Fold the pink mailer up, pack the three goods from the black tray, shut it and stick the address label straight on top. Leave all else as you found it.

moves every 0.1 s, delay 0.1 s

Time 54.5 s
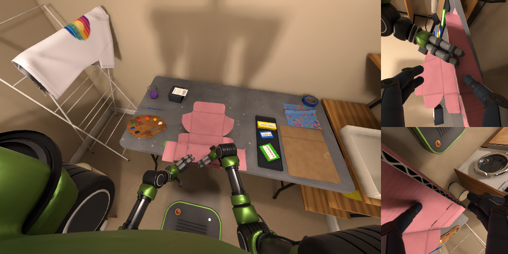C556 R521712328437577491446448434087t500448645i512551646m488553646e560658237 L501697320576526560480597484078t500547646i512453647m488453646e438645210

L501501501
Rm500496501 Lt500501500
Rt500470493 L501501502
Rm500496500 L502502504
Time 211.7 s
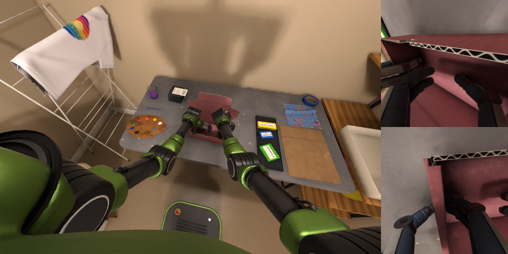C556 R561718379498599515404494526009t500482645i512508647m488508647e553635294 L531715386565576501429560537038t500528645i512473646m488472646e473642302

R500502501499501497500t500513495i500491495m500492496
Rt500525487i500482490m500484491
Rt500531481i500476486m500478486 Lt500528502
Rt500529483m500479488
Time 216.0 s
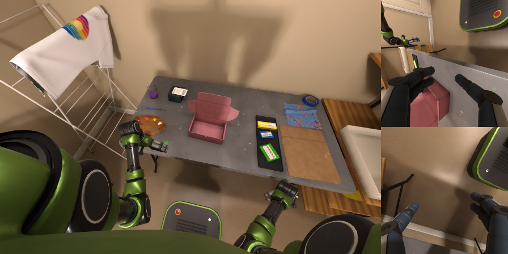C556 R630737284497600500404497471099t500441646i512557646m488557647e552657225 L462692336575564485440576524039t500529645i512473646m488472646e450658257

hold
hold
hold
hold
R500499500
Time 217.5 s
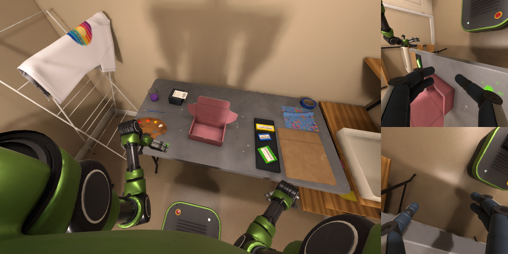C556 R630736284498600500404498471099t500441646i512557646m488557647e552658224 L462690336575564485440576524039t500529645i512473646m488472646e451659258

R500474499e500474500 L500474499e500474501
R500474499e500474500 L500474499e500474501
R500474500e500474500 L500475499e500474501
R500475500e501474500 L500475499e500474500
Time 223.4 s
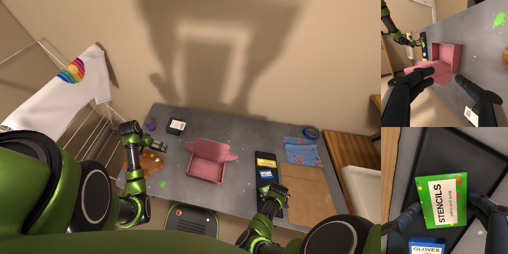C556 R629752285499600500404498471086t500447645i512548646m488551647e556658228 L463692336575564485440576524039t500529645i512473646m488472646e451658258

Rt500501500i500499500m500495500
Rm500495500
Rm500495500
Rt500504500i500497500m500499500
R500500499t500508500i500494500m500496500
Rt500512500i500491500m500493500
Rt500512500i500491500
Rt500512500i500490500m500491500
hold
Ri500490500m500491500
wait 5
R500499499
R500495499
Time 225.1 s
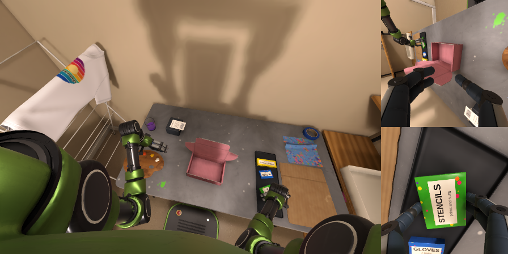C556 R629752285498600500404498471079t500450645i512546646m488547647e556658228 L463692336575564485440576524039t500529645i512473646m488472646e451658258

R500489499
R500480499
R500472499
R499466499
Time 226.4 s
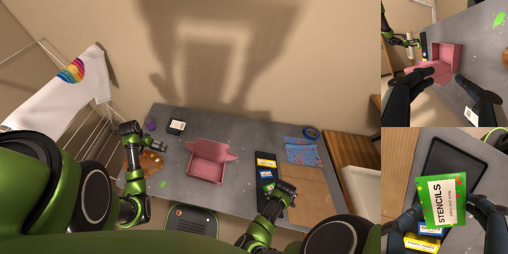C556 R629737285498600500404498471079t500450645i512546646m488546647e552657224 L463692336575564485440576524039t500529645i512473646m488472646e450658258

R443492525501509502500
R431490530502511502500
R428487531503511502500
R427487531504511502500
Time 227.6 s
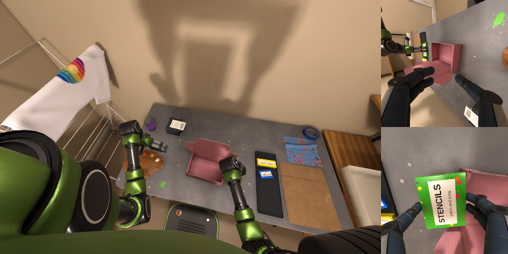C556 R564728313501599511400500507079t500450645i512546646m488546647e561658224 L463692336575564485440576524039t500529645i512473646m488472646e451658258

R424503528509512498500
R426512528511513500500
R440525523507510502500
R463538515499506503500
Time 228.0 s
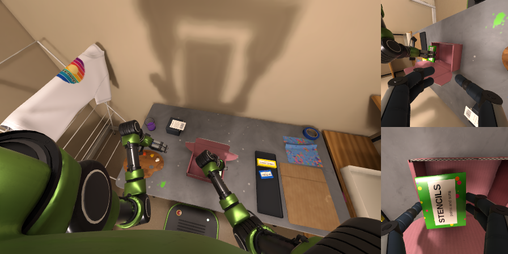C556 R539728323507598520402503522079t500450645i512546646m488546647e556657239 L463692336575564485440576524039t500529645i512473646m488472646e451658257

R485547507491503504500
R497551502487501505500
R501544500488500505500
R501531499492500503500
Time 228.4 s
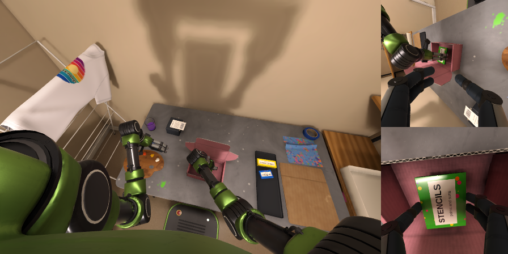C556 R530743327505599515404501528079t500450645i512546646m488546647e548654253 L463692336575564485440576524039t500529645i512473646m488472646e451658257

R501518499495500502500
R500509499
R501504499
hold
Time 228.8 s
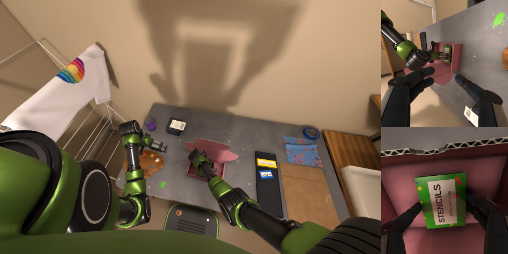C556 R530752326502600506404500528079t500450645i512546646m488546647e545652261 L463692336575564485440576524039t500529645i512473646m488472646e451658257

hold
R501500499
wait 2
Rt500506500i500495500m500496500
Rt500499500i500500501m500499500
Rt500498500i500502500m500502500
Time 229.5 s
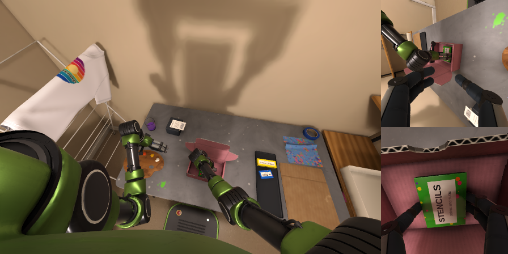C556 R530752327502600506404500528080t500450645i512546646m488547647e545651262 L463692336575564485440576524039t500529645i512473646m488472646e451658257

R500500499t500498500i500503500m500503500
Rt500497500i500504500m500504500
Rt500493500i500510500m500508500
Rt500492500i500514500m500509500
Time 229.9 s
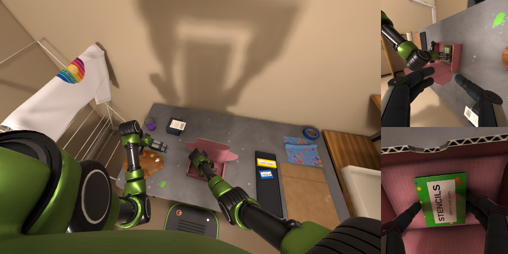C556 R530752327502600506404500528086t500446645i512548646m488550647e545651262 L463692336575564485440576524039t500529645i512473646m488472646e451658257

Rt500495501i500514500
Rt500499500i500511499
hold
Ri500501500
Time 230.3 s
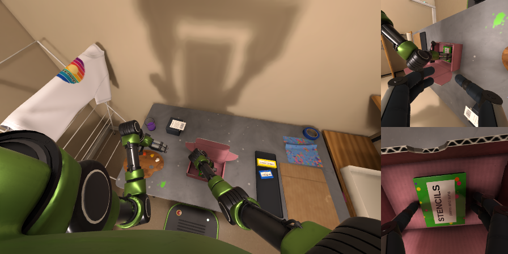C556 R530752327502600506404500528103t500440645i512563646m488558647e545651262 L463692336575564485440576524039t500529645i512473646m488472646e451658257

Ri500496500
R501494499502500500500i500495501
R501485499504500499500i500495500
R500473498507500498500
R500461497510500497500
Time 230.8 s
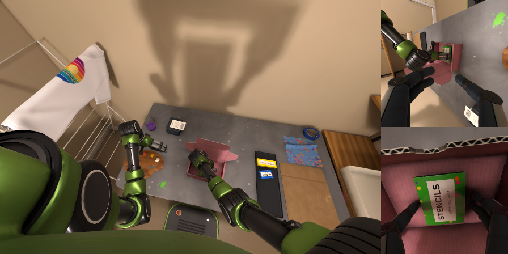C556 R530751327502600508404500528101t500441645i512560646m488558647e545652260 L463692336575564485440576524039t500529645i512473646m488472646e451658257

R500462497510500497500
R501474497
hold
hold
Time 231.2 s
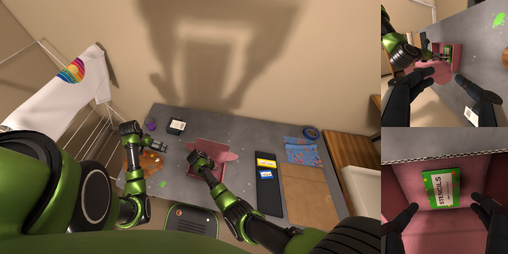C556 R530739327505598518404500528100t500441645i512558646m488558647e549655250 L463692336575564485440576524039t500529645i512473646m488472646e451658257

hold
hold
R509491495506510506500t500505500i500495500m500497499
R519482491511520511500t500513500i500487500m500489499
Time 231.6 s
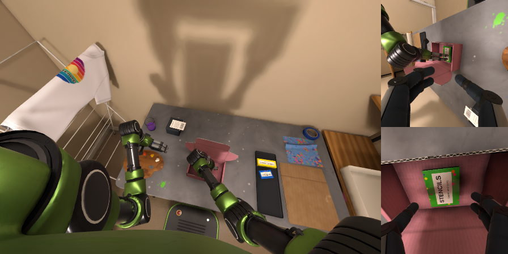C556 R530739326506598518404500528100t500441645i512558646m488558647e550655249 L463692336575564485440576524039t500529645i512473646m488472646e451658257

R529475487515529515500t500513501i500487501m500488500
R533472486515532515500t500513500i500487500m500487500
R534472486514534515500t500501500i500499500m500498500
R534473486512535514500t500504500i500496500m500496500
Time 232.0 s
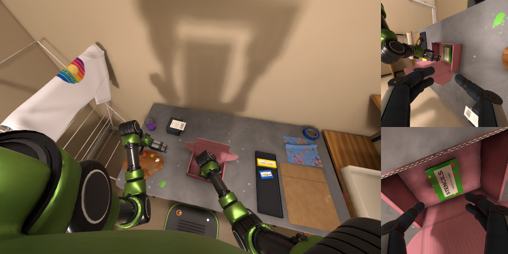C556 R537732324499595532416482552075t500454646i512545647m488546646e557658237 L463692336575564485440577524039t500529645i512473646m488472646e451658257

R534475487511536513500t500503500i500497500m500496500
R534478488510536512500t500505500i500495500m500495500
R534480489509536512500t500505500i500495500m500495500
R534483490508536512500t500503500i500498500m500498500
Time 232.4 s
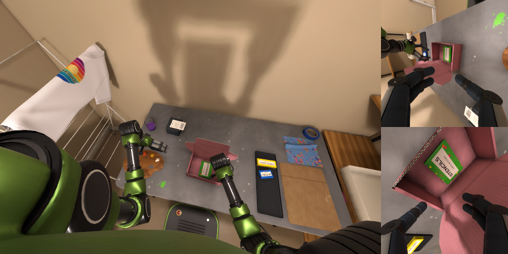C556 R549723320500589545448462577066t500458646i512541647m488542646e561658225 L463692336575564485440576524039t500529645i512473646m488472646e451658257

R533485491507536512500t500507499i500495500m500494500
R532488493507537512500t500502500i500498500m500498500
R531491494506537511500t500499500i500499500
R531494496506537511500i500501500
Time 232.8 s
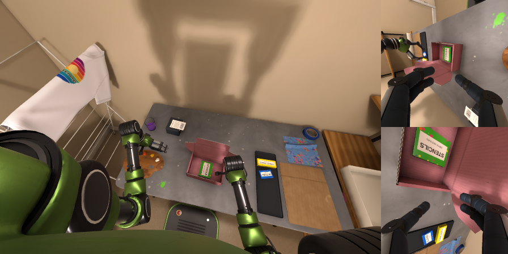C556 R560717318508586551490450586056t500464645i512537647m488537646e561657218 L463692336575564485440576524039t500529645i512473646m488472646e451658258

R531496498505537511500
R531499499505537511500
R531501501505537511500
R530503502505537510500
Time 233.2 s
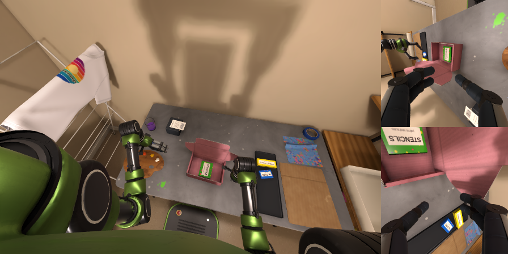C556 R571716317520584550534446577059t500461645i512537647m488537646e558657217 L463692336575564485440576524039t500529645i512473646m488472646e451658258

R530504503505538510500
R530506504505538511500
R531507506505538511500
R531509508505537511500
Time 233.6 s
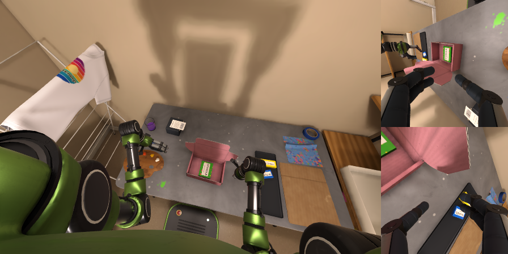C556 R582717318530585543570449551059t500461645i512538647m488537646e557657219 L463692336575564485440576524039t500529645i512473646m488472646e451658258

R531510509505537510500
R531511510505537510500
R532511510505537510500
R532512511505537511500
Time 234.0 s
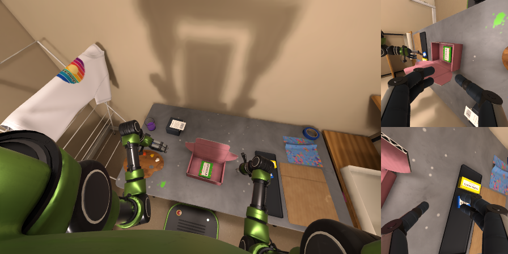C556 R592721321536587533590458512059t500461645i512538647m488537646e557658224 L463692336575564485440576524039t500529645i512473646m488472646e451658257

R532512512505537511500
R532513512505537511500
R532513513505538510500
R532513513505537510500
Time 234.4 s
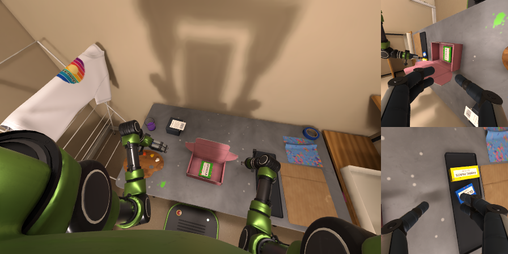C556 R603725325537591521590470469059t500461645i512538647m488537646e560658231 L463692336575564485440576524039t500529645i512473646m488472646e451658257

R532512514504537511500
R533512513504537511500
R533512514504537512500
R533512513504537511500
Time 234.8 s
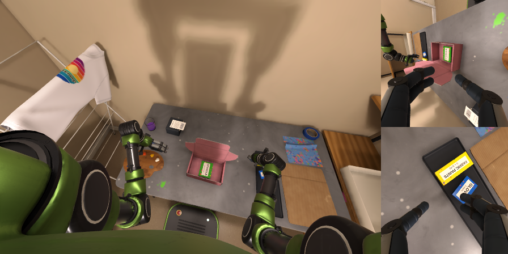C556 R614730330532594510571483432059t500461645i512538647m488537646e565657240 L463692336575564485440576524039t500529645i512473646m488472646e451658257

R533511513504537512500
R532510513503537512500
R533509513503537513500
R533508512502537513500
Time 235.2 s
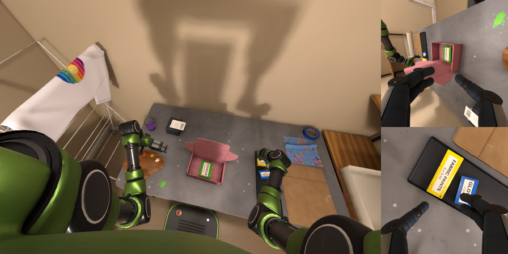C556 R625734334520598502536494407059t500461645i512538647m488537646e572655249 L463692336575564485440576524039t500529645i512473646m488472646e450658257

R533506509502536513500
R531504507501534513500
R522502503501524509500
R511500501501513505500
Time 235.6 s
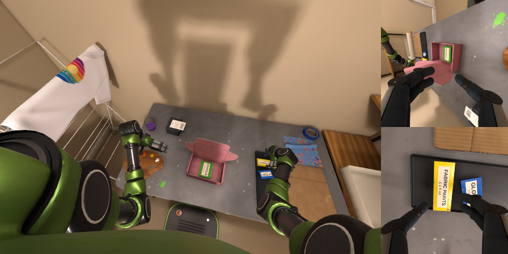C556 R636737338504600498495498400059t500461645i512538647m488537646e581651258 L462692336575564485440576524039t500529645i512473646m488472646e450658257

hold
hold
hold
hold
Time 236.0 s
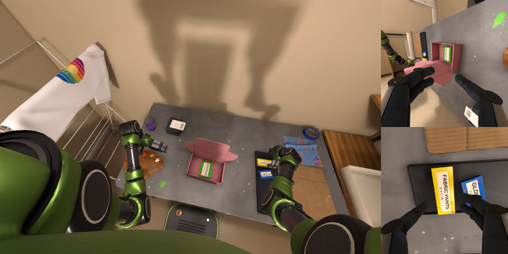C556 R639738338499600499483498401059t500461645i512538647m488537646e584650260 L462692336575564485440576524039t500529645i512473646m488472646e450658257

hold
R499499499
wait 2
R500515499t500499500i500502500m500502500
R502530500
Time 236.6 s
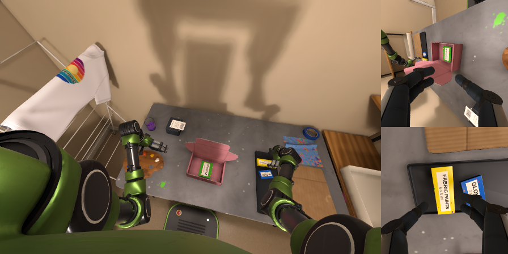C556 R639737338500600499484498401059t500461645i512538647m488537646e584650260 L462692336575564485440576524039t500529645i512473646m488472646e450658257

R502537500
R502532500t500499500
R500524499
R500516498
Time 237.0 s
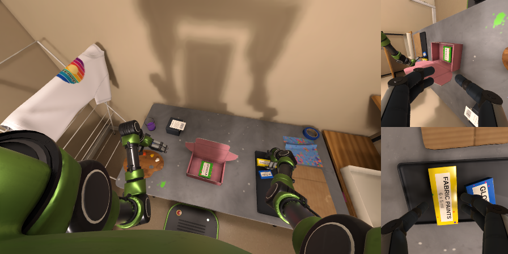C556 R639748338499600498484498401062t500460645i512539647m488539646e589646266 L462692336575564485440576524039t500529645i512473646m488472646e450658257

R500508498
hold
hold
hold
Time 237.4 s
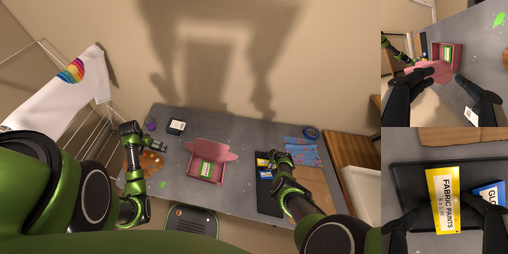C556 R640752338500600499483499401062t500460645i512539647m488539646e593643270 L462692336575564485440576524039t500529645i512473646m488472646e451658257

hold
Rt500505500i500495500m500495500
hold
Rt500505500m500495500
Rt500505500i500495500m500495500
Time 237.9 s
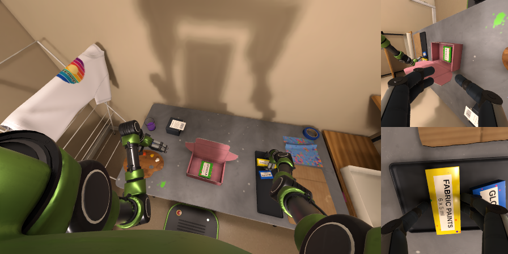C556 R640752338500600499483499401058t500462645i512537647m488536646e593643270 L463692336575564485440576524039t500529645i512473646m488472646e451658257

Rt500505500i500495500m500495500
Ri500495500m500495500
Rt500505500i500495500m500495500
Ri500495500m500495500
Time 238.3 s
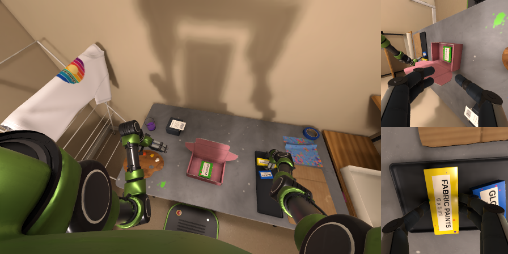C556 R640752338500600499483499401049t500465645i512532647m488531647e593643270 L463692336575564485440576524039t500529645i512473646m488472646e451658257

Rt500500501i500499500m500499500
R498501498t500504499i500498499m500498499
Rt500508499i500495499m500495499
Rt500511498i500493499m500492499
Rt500510498i500493499m500493499
Rt500510498i500492498m500492498
Rt500510498
hold
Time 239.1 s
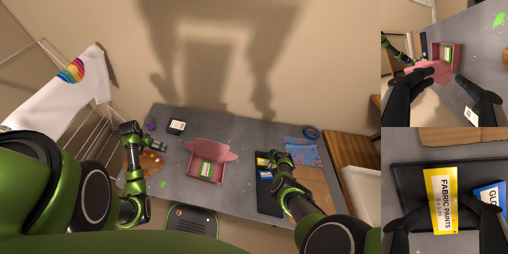C556 R640752338500600499483499401045t500467645i512529646m488529646e593643270 L462692336575564485440576524039t500529645i512473646m488472646e450658257

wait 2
R498498498
R498493498
R498485499
R499475500
R499467499
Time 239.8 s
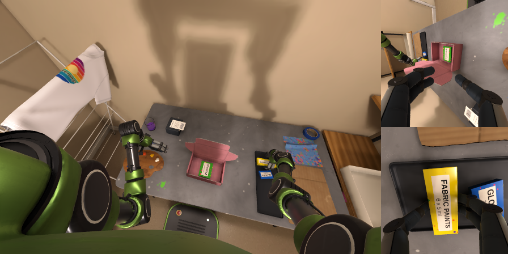C556 R639751338500600499483499401045t500467645i512529646m488529646e591645268 L462692336575564485440576524039t500529645i512473646m488472646e450658257

R499462498
R500467498
R500479499
R500491499
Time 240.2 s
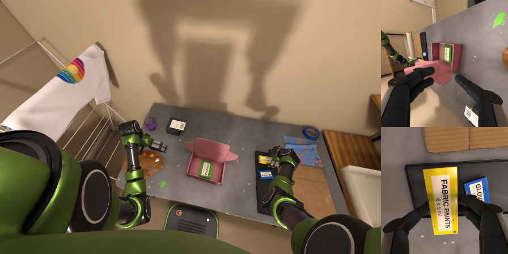C556 R639739338500600499484499401045t500467645i512529646m488529646e585649261 L462692336575564485440576524039t500529645i512473646m488472646e450658257

hold
hold
hold
R492501498498488496500
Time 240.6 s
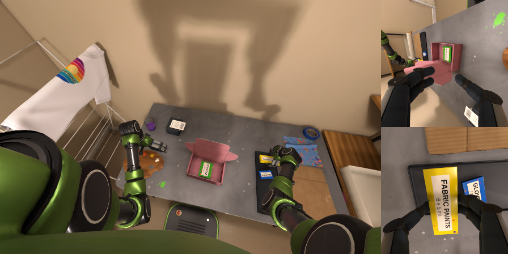C556 R639737338500600499484498401045t500467645i512529646m488529646e584650260 L462692336575564485440576524039t500529645i512473646m488472646e450658257

R485502496496476493500
R479502495495466491500
R479500495495463491500
R479497495495462492500
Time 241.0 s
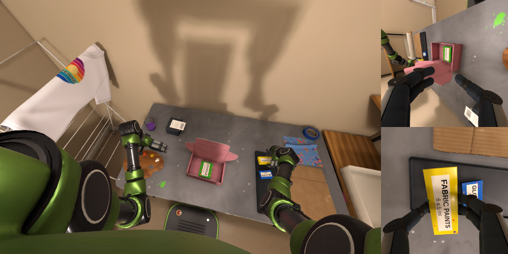C556 R637738337505600496499496400045t500467645i512529646m488529646e582651259 L462692336575564485440576524039t500529645i512473646m488472646e450658257

R479496494495462493500
R479494492494463493500
R480493491494463493500
R481492489493463493500
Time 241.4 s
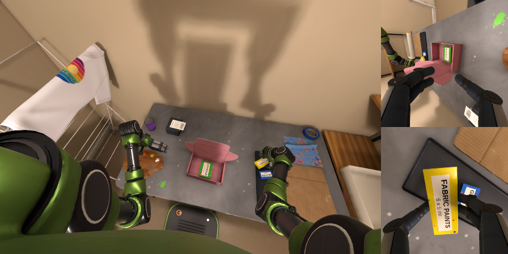C556 R629737335518598495547487413045t500467645i512529646m488529646e578652257 L462692336575564485440576524039t500529645i512473646m488472646e450658257

R482490489492463493500
R482489488492463493500
R483489486491463492500
R484489486491463492500
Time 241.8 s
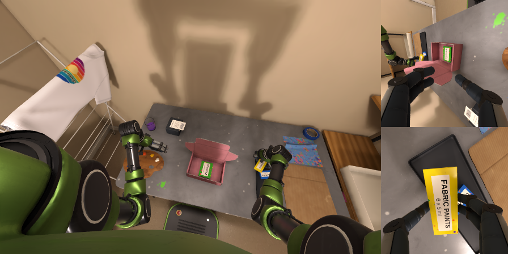C556 R623734332529596497578475442045t500467645i512529646m488529646e575654254 L462692336575564485440576524039t500529645i512473646m488472646e450658257

R484489486491463492500
R484488487491464492500
R483488486491464492500
R483488487491464491500
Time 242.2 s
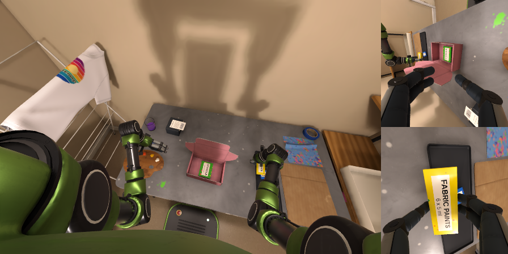C556 R618731328538592503591463483045t500467645i512529646m488529646e570655250 L462692336575564485440576524039t500529645i512473646m488472646e450658257

R482488488490464491500
R481488489490463492500
R479488490490463492500
R478489490490463493500
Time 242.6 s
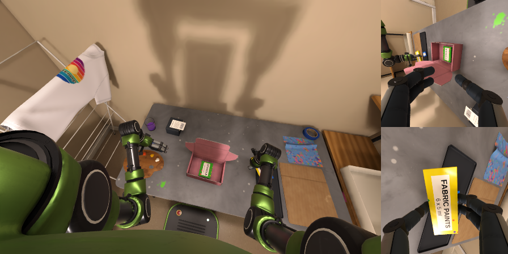C556 R613727324544589510587455521045t500467645i512529646m488529646e566657245 L463692336575564485440576524039t500529645i512473646m488472646e451658257

R476490491491464493500
R475490491490464494500
R475491492491466495500
R482494494493475497500
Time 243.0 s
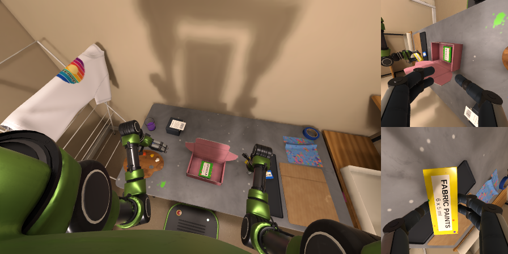C556 R604723321545587521561453564045t500467645i512529646m488529646e562657239 L463692336575564485440576524039t500529645i512473646m488472646e451658257

hold
R497499498
hold
hold
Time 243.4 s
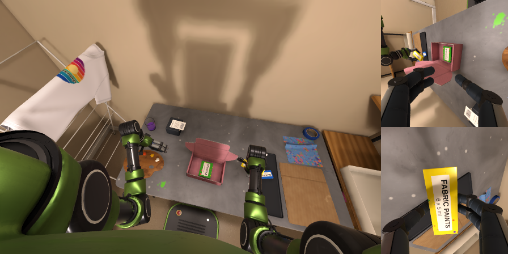C556 R600722320542587525544456579045t500467645i512529646m488529646e561658237 L463692336575564485440576524039t500529645i512473646m488472646e451658257

hold
R490497496497488498500
R480495494493476497500
R472494492490466496500
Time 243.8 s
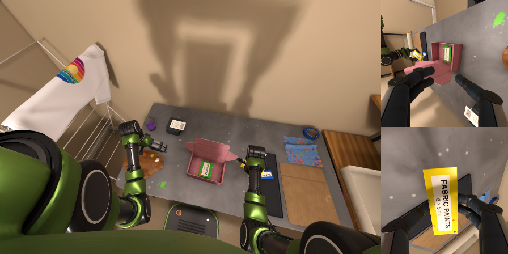C556 R599722320542587526542457580045t500467645i512529646m488529646e561658236 L463692336575564485440576524039t500529645i512473646m488472646e451658257

R469494491489464496500
R468496491488463496500
R467497491488463496500
R467498491488463497500
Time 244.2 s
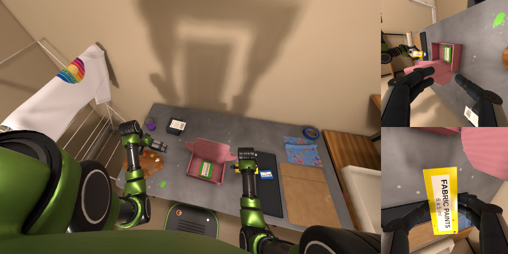C556 R588720317533589531498468595045t500467645i512529646m488529646e560658232 L463692336575564485440576524039t500529645i512473646m488472646e451658257

R466499492488464497500
R466500493487464497500
R465502493487464496500
R464504495487464496500
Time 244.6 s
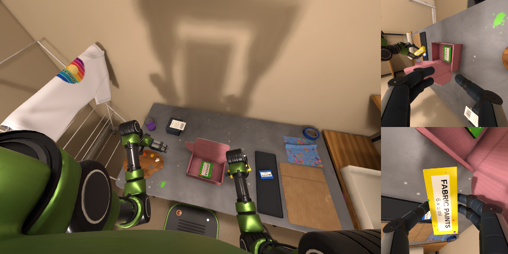C556 R576720315523593529457483588045t500467645i512529646m488529646e560658228 L463692336575564485440576524039t500529645i512473646m488472646e451658257

R461506497488463496500
R456509502489463496500
R448513508490464496500
R438517516492466497500
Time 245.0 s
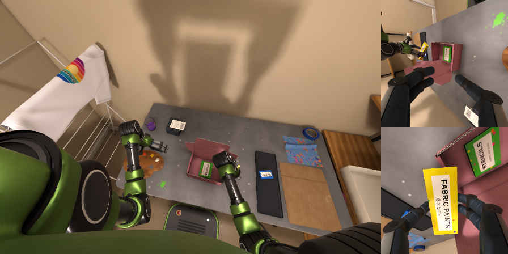C556 R564722314517595525426495567045t500467645i512529646m488529646e560658228 L463692336575564485440576524039t500529645i512473646m488472646e451658257

R430520523495469498500
R427519528498476500500
R431519528500482502500
R452525521498490504500
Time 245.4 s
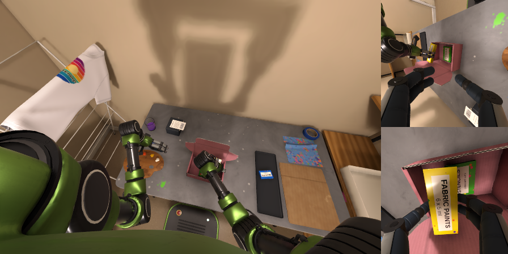C556 R539729322511597523406503533045t500467645i512529646m488529646e556658238 L463692336575564485440576524039t500529645i512473646m488472646e451658257

R475533511494495505500
R493537503491499504500
R500536500490500504500
R502528499492500503500
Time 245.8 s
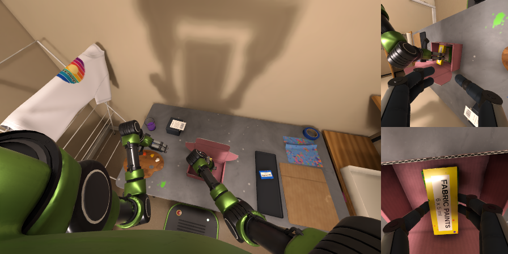C556 R529740326505598517404501527045t500467645i512529646m488529646e549655250 L463692336575564485440576524039t500529645i512473646m488472646e451658257

R501520499495500502500
R501511500497500501500
R501507499
hold
